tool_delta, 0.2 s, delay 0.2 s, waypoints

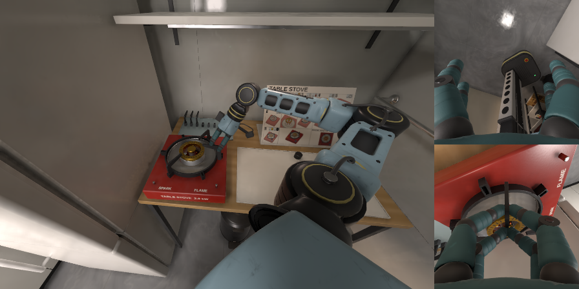R -3 393 411, -45 89 -10, -31 -26 -92, 0, tips 19 -7 130, 19 9 131, -19 6 129, -19 -4 129. L -388 267 -349, -1 100 -8, -24 7 97, 112, tips 19 66 131, 19 -66 131, -19 -66 131, -19 66 131. Base. Head -47 43. Camera 1400, 0 69 73, 100 0 0

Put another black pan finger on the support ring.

R493474499483490475500t500513493i500477487m500481489r500518489 L501501500 B500500500
